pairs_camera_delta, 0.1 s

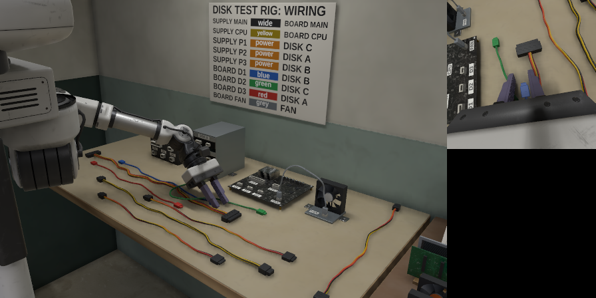R -11 151 1144, 52 83 -21, -69 26 -68, 27. Base. Camera 549, 0 -94 -34

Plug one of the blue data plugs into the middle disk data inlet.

position x=-9 y=-2 z=+9 rotation rx=+0.2 ry=-0.1 rz=-0.1 | base forward=+0 left=+0 turn_left=+0.0
